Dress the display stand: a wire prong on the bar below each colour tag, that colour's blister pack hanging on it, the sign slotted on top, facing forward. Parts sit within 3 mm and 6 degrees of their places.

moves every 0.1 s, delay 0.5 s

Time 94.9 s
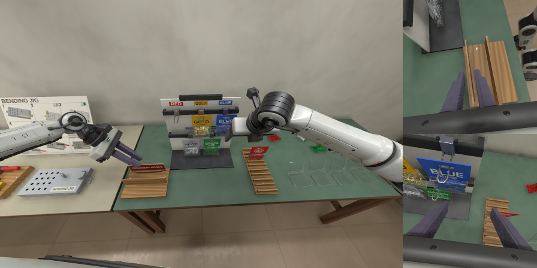C544 R539599348497587550600500505093e606556279 L431624334552586503506500400022e369545265 E507545

R518510505
R509504503
hold
hold
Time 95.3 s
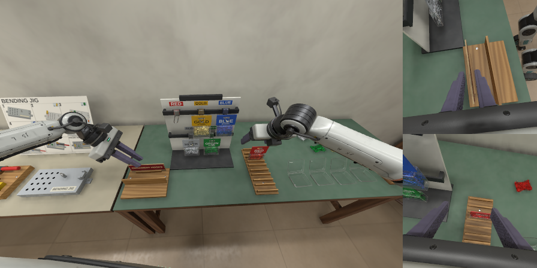C544 R557608352497586551600500505093e616558268 L431624334552586503506500400022e369545265 E507545

hold
R500507500
R500515500
R500521500
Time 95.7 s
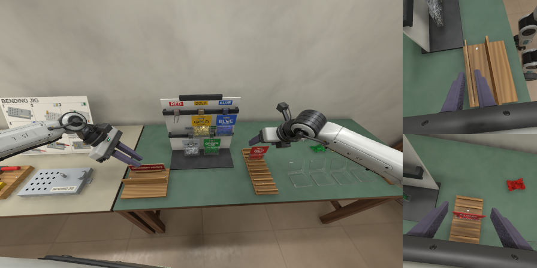C544 R568614355497586551600500506093e619558264 L431624334552586503506500400022e369545265 E507545

R500523500
R500521499
R500515499
R499508500
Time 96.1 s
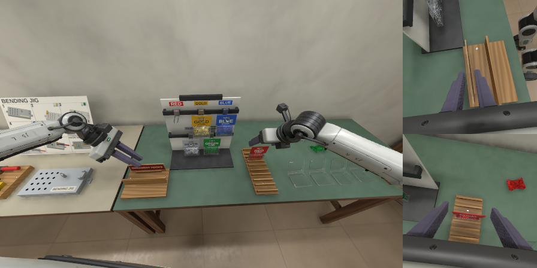C544 R568616355497586551600500506093e619559264 L431624334552586503506500400022e370545265 E507545

hold
R500500500
hold
R500500500500500499485
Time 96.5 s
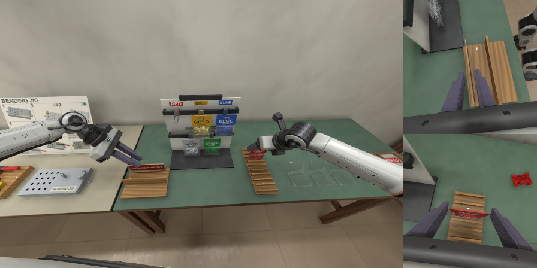C544 R568625355497586551600500505093e618562263 L431624334552586503506500400022e369545265 E507545

R500500500
R500500500500500500500
hold
hold
hold
